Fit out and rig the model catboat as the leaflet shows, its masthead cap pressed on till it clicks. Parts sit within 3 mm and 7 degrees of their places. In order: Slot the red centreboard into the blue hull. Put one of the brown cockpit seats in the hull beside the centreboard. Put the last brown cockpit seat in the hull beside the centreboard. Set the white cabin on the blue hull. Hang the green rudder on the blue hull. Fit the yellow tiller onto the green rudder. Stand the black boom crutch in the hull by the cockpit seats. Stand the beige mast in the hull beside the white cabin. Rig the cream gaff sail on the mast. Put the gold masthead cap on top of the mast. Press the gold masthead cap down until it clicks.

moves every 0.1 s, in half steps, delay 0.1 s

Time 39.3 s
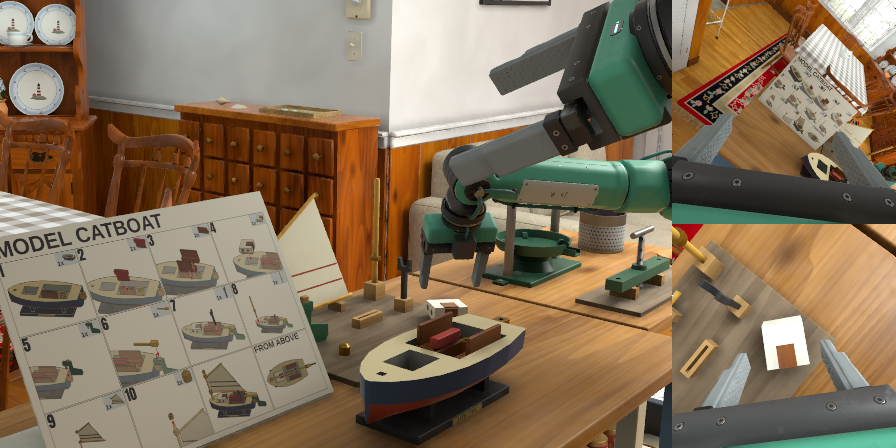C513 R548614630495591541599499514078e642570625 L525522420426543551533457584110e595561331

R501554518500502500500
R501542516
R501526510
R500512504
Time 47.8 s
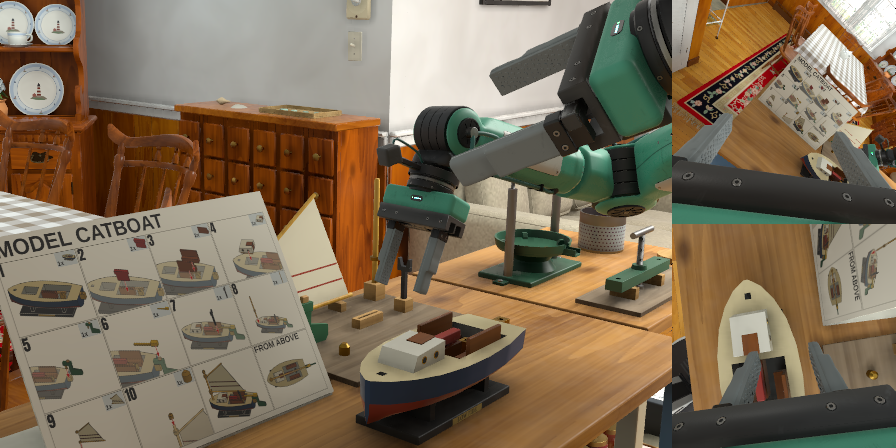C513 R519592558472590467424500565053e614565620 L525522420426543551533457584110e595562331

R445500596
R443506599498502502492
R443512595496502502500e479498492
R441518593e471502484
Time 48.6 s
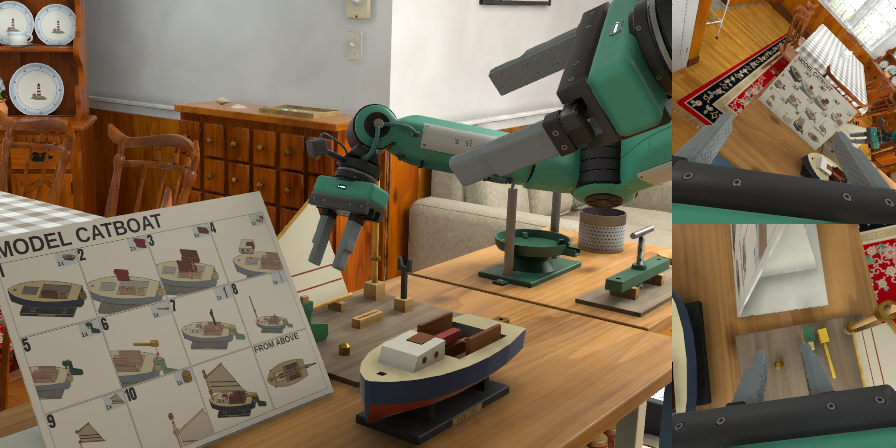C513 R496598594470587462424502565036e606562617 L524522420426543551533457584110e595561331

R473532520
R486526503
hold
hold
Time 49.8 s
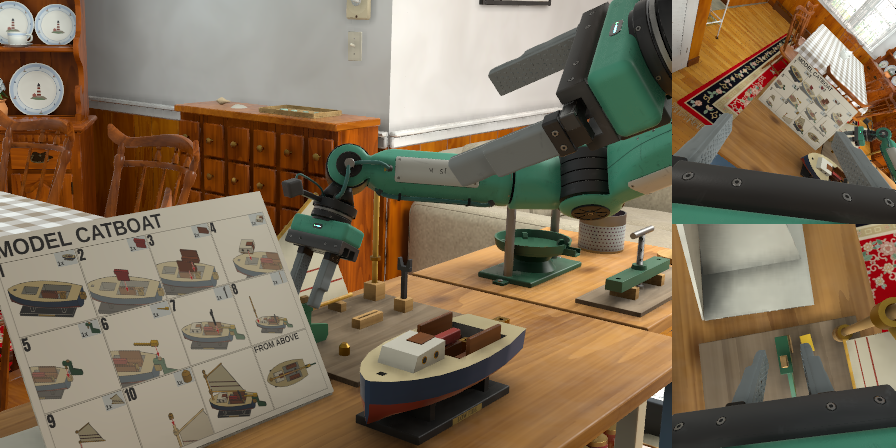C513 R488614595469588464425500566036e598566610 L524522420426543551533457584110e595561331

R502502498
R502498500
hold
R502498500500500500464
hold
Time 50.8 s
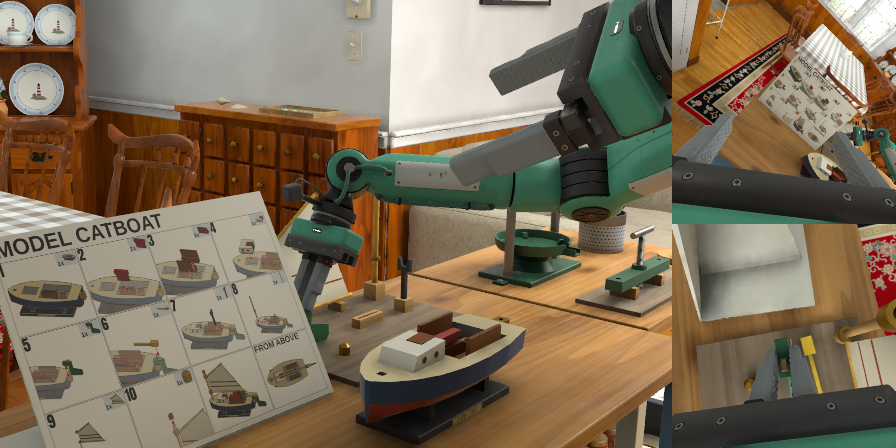C513 R488614595468588464425500566013e598567610 L525522420426543551533457584110e595562331

R504458502
R510444501
R524446502
R551452506
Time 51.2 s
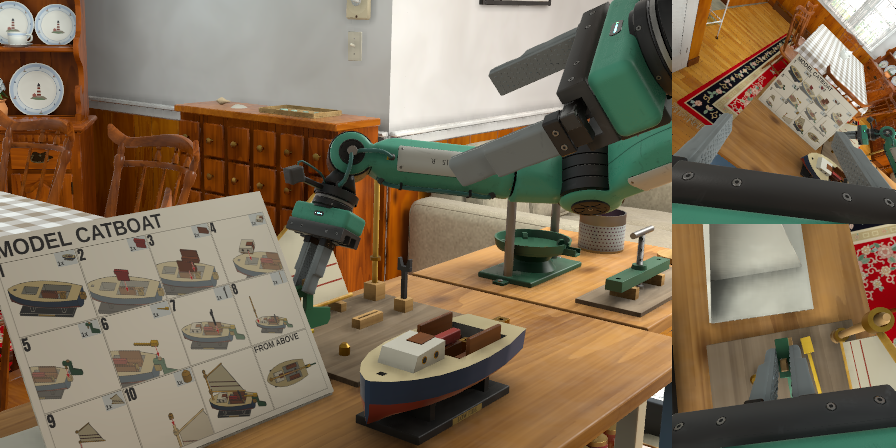C513 R489606595468588464425500566013e599564612 L524522420426543551533457584110e595562331

R579462508
R599476509500500498500
R611484506500498498500e594496545
R615492503
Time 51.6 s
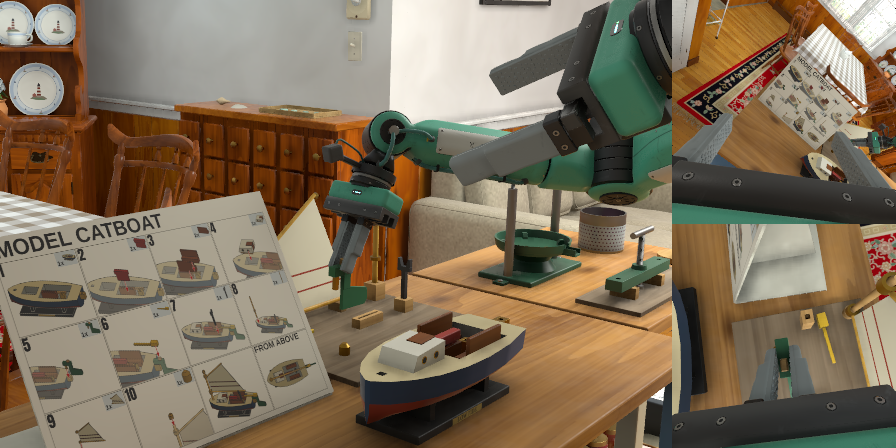C513 R508599597468588465425499566013e618562623 L525522420426543551533457584110e595562331

R614496501500498498500
R612498498
R614500492
R613502486500498498500
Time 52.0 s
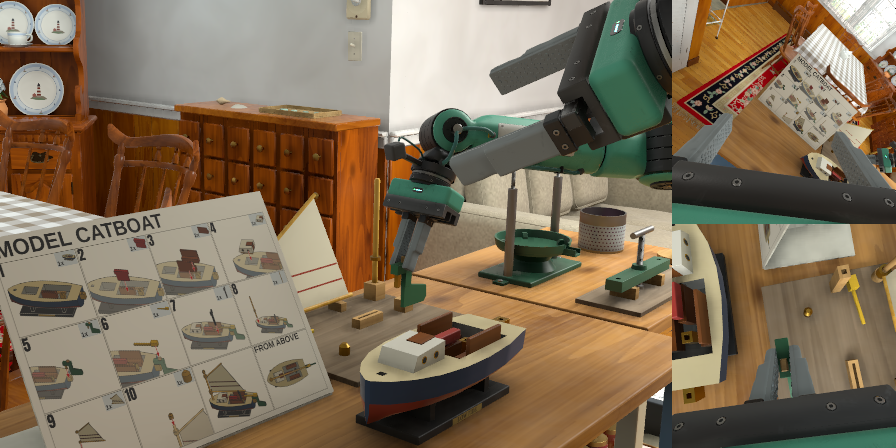C513 R528598597469588465424500565013e634558630 L525522420426543551533457584110e595562331

R611504482
R610504474
R606504464500500498500
R589502455
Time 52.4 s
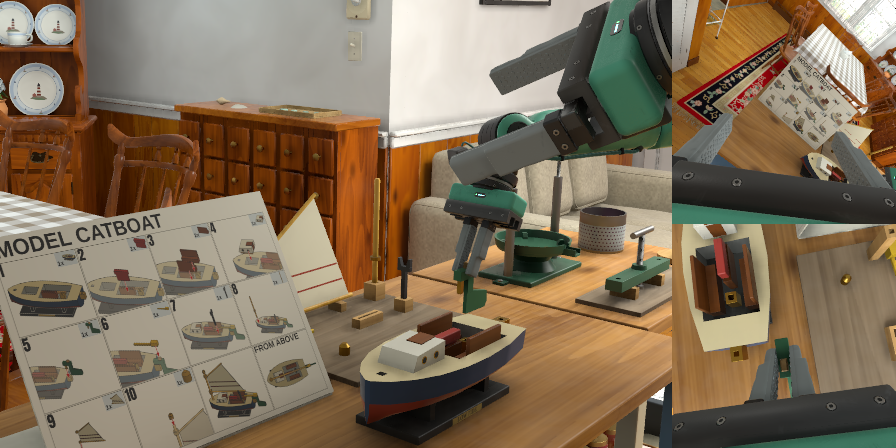C513 R551599593470589465424500565013e655543636 L525522420426543551533457584110e595561331

R569502453
R539508461
R520514470
R509512485
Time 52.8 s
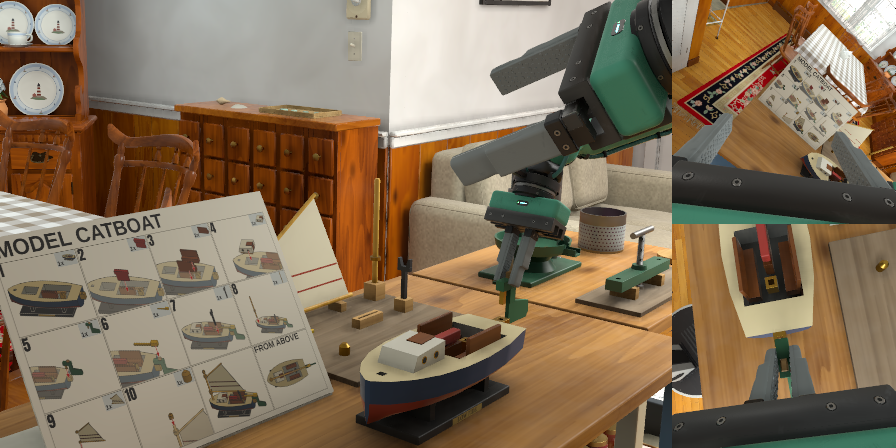C513 R563600584470589465424500565013e663529638 L525522420426543551533457584110e595561331

R504504496
hold
hold
R495502492
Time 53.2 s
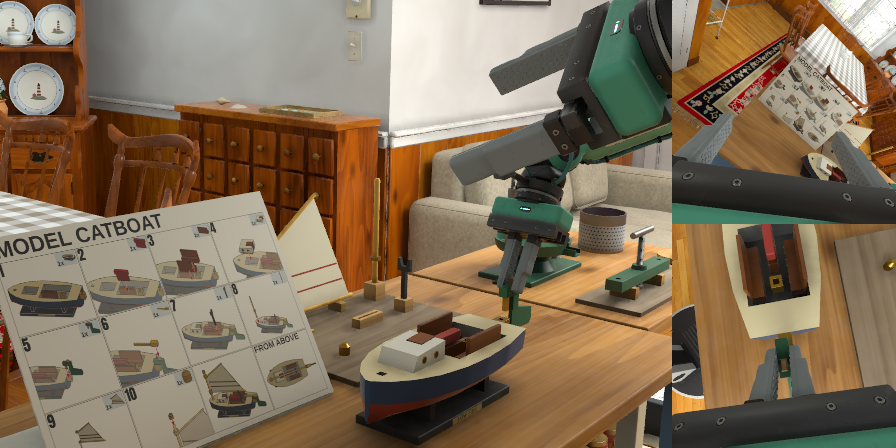C513 R564602583471589465424500565013e663530637 L525522420426543551533457584110e595561331

R489508489500498502500
R491512491
R498512496
R502514498
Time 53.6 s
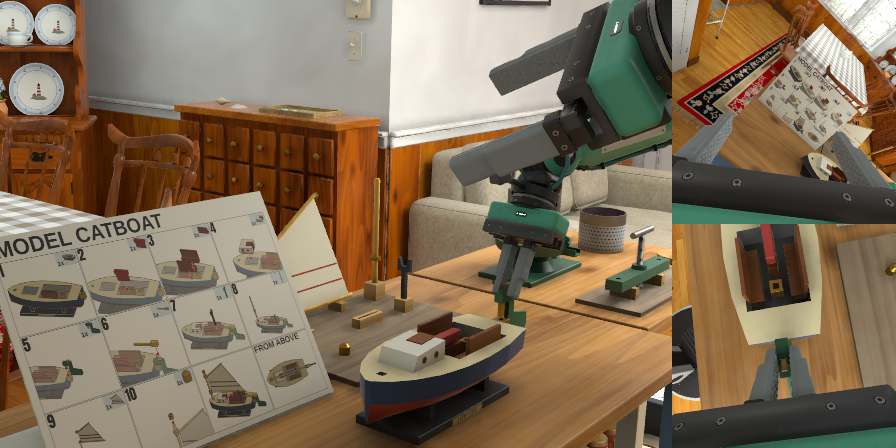C513 R562604581470589465423500564013e661534637 L524522420426543551533457584110e595561331

R502516500
R502514500
hold
R502498500
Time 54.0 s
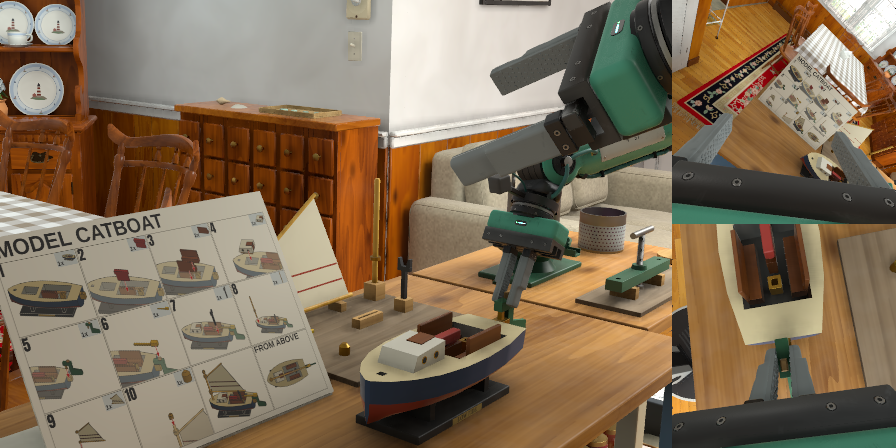C513 R562607581470589465423500564013e661536637 L524522420426543551533457584110e595561331

hold
hold
hold
R502508500
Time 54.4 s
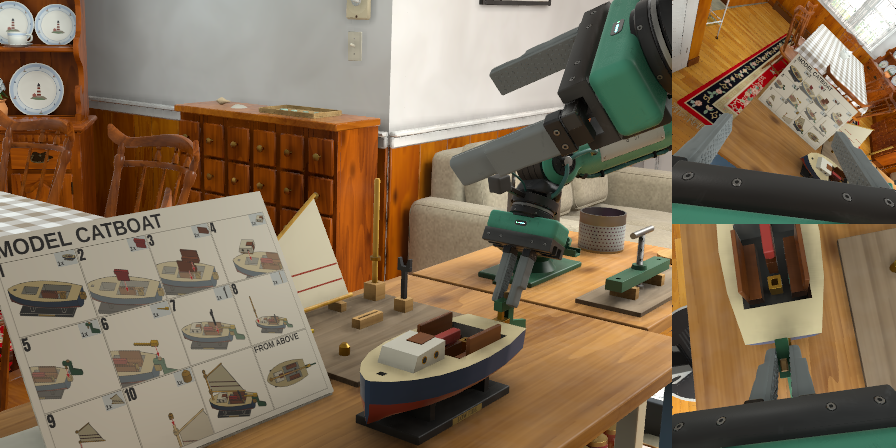C513 R562607581470589465423500564013e661536637 L525522420426543551533457584110e595561331

R502516500
R502520498
R502514500500500500515
R502508500
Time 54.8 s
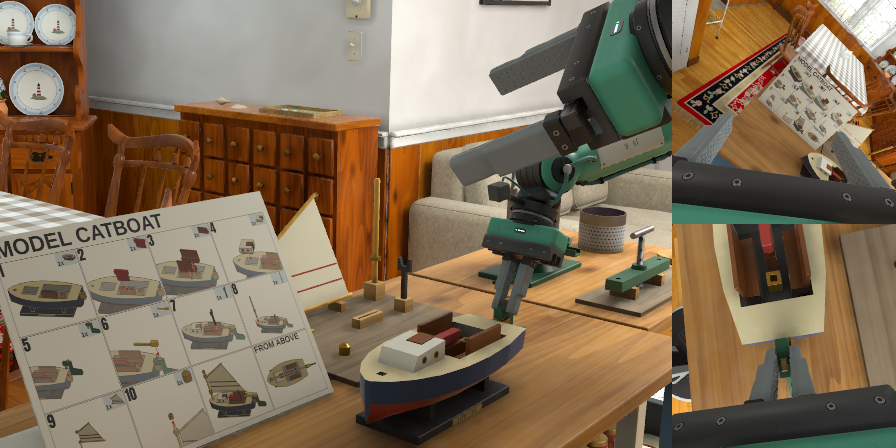C513 R562610581470589465423500564014e661538637 L525522420426543551533457584110e595561331

hold
hold
R502494500
R506480504
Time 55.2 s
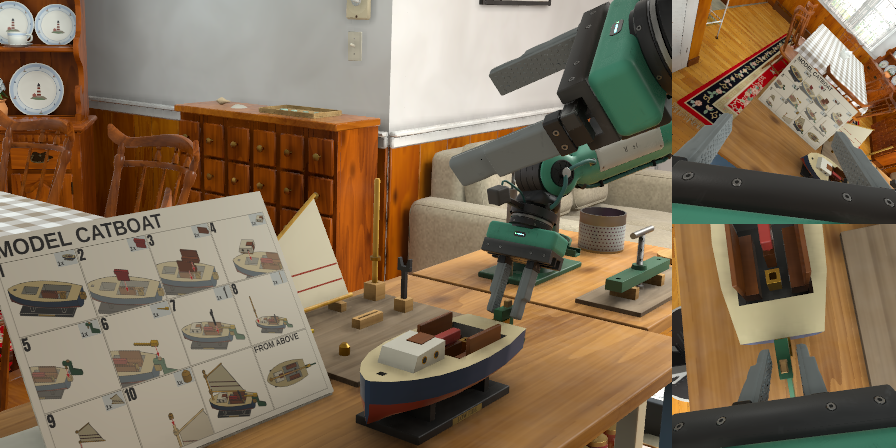C513 R562611581470589465423500564028e661538636 L525522420426543551533457584110e595561331

R509460511502502500500
R506438522502512500500
R494424529504522498505
R464422535504530496500
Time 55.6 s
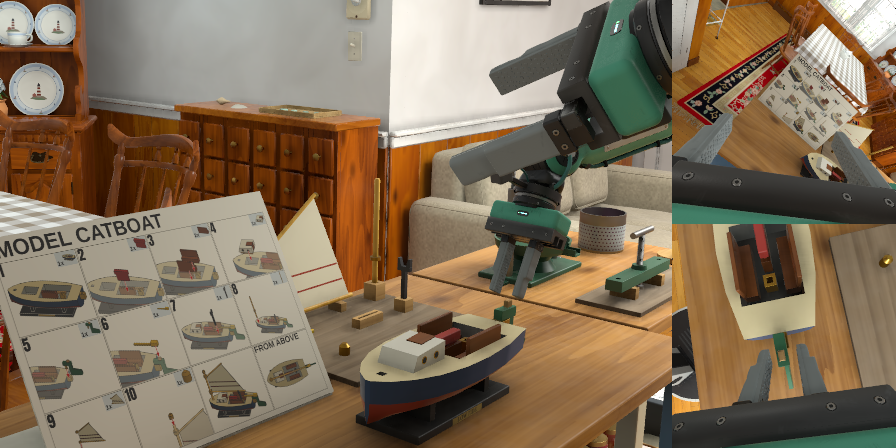C513 R563601584469589468427499569028e662531637 L525522420426543551533457584110e595561331

R438432535504534494505
R422450532504536494500
R416466528506538494505
R415478522506538494500
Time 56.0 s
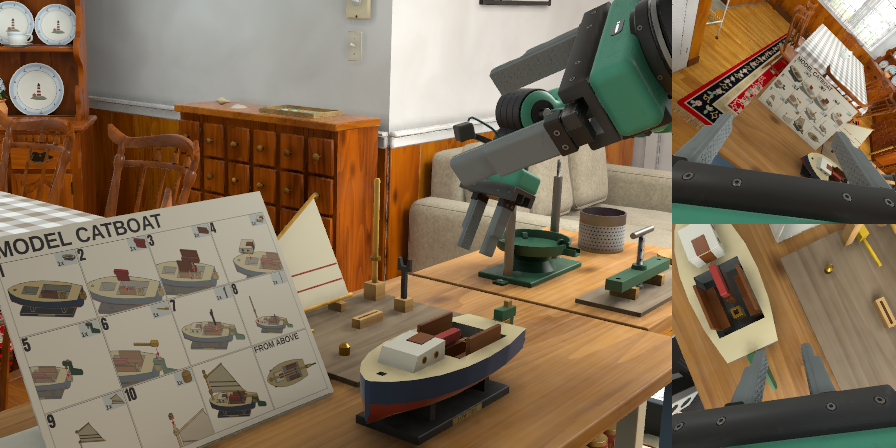C513 R547588592466592480449500586043e652543636 L524522420426543551533457584110e595561331

R415486518506538494505
R417492514504538494500
R419496512504538494500
R421502512504538494500
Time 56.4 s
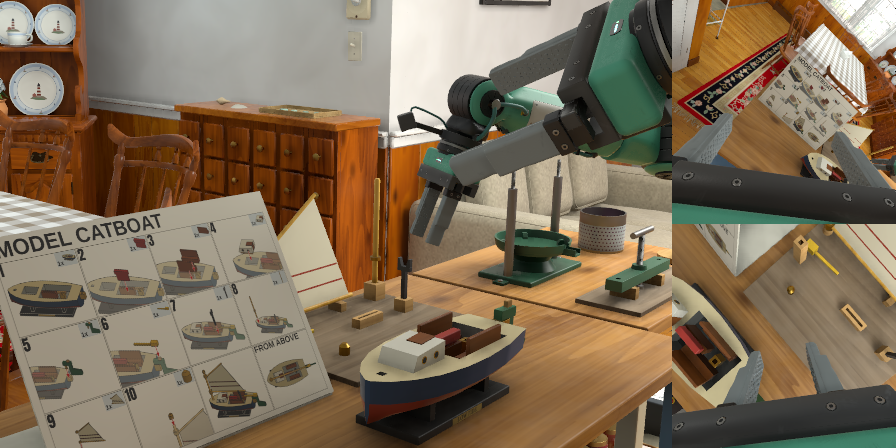C513 R529586596467594491475500597048e632556630 L525522420426543551533457584110e595561331

R423506510503538492500
R422512508501540492500
R422516506502538494500
R422522506500538494500
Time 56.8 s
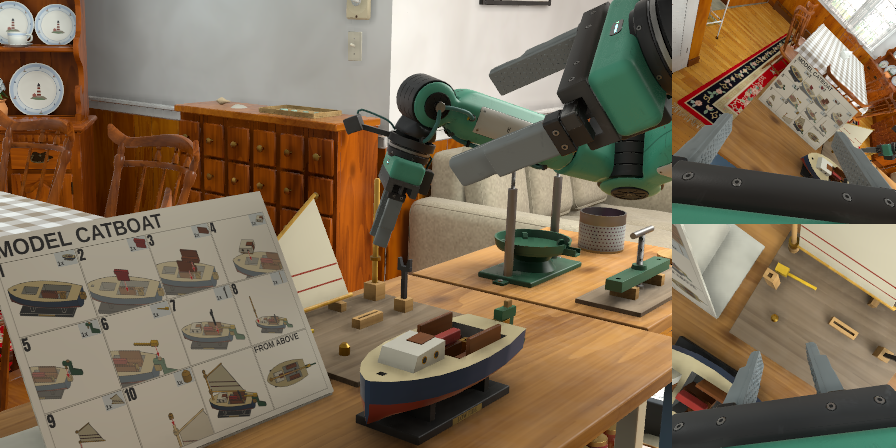C513 R512589598472596501503500600048e613561622 L524522420426543551533457584110e595561331

R424526504500538494500
R424532504500538494500
R424542502500538494500
R426554500498538494500
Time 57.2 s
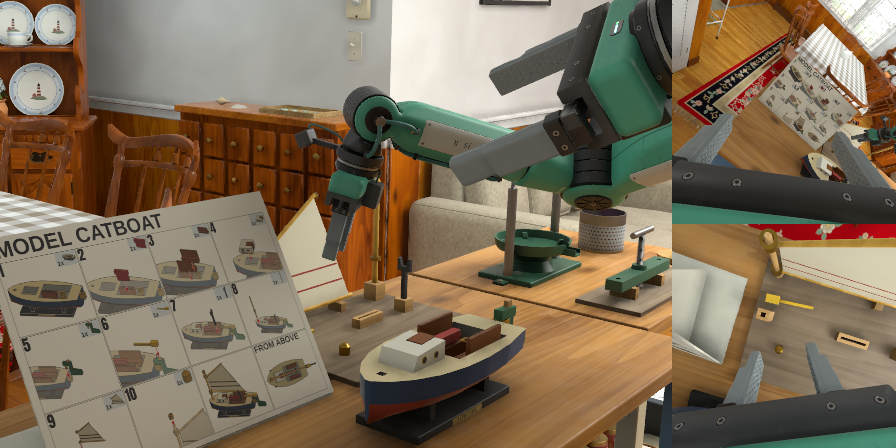C513 R495596598479597507530500595048e596563611 L525522420426543551533457584110e595561331

R432566499498538494500
R444576500498536494500
R458580501498530496500
R476568504498520498500
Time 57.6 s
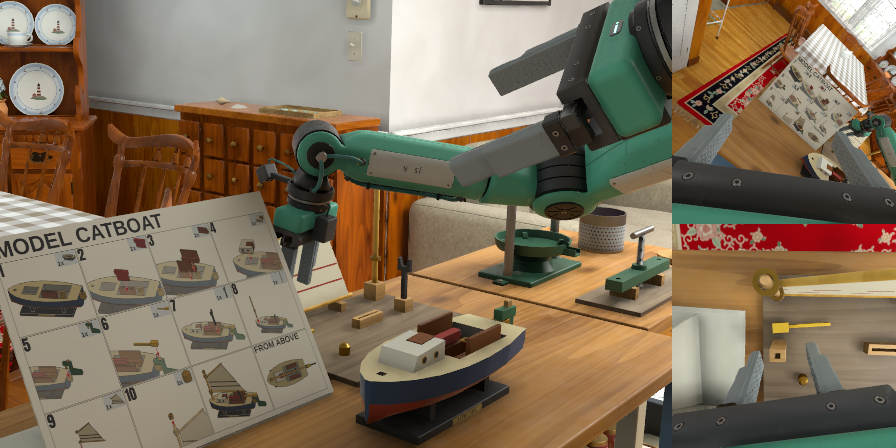C513 R483611598486599509553499585048e584564598 L524522420426543551533457584110e595561331

R490552507500512500500
R500530504500506500500
hold
hold
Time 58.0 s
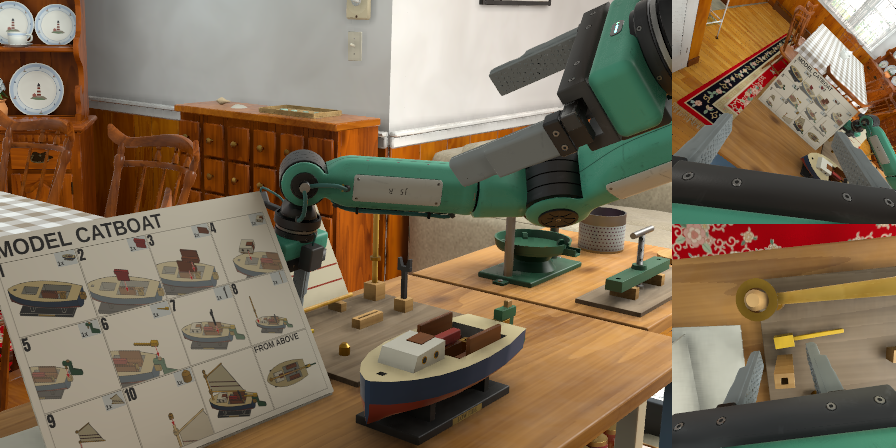C513 R481618598487599510558499581048e582565595 L525522420426543551533457584110e595562331

R502500502
hold
R502502502
R500522502
R500546502
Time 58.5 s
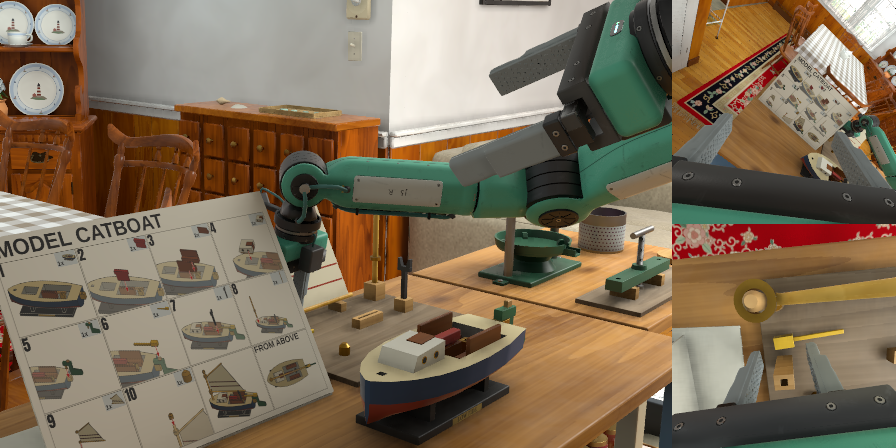C513 R481618599487599510558499581048e582565595 L524522420426543551533457584110e595562331

R498546502498502500500
R498530504
R500516504
R502510502
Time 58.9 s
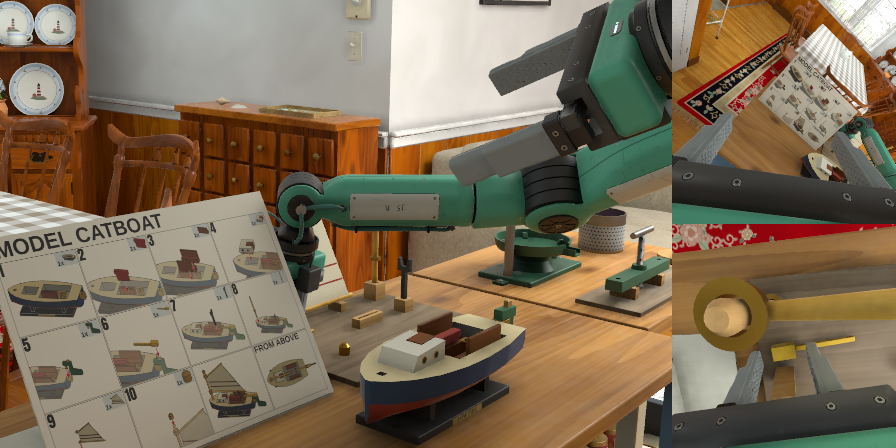C513 R481627599488599509559500581048e581567592 L524522420426543551533457584110e595562331

hold
hold
R502498500500500500460
R502498500500500500460
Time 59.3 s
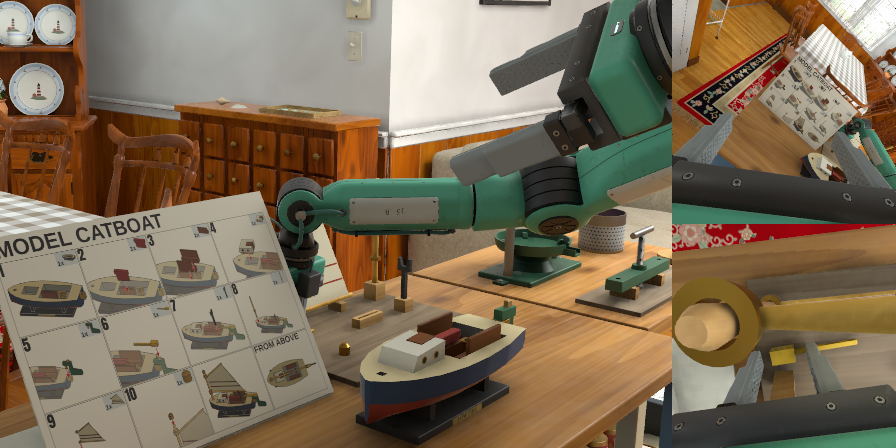C513 R481628599487599509559500581048e581567592 L525522420426543551533457584110e595562331

R504498500500500500460
R504498500500500500475
hold
hold
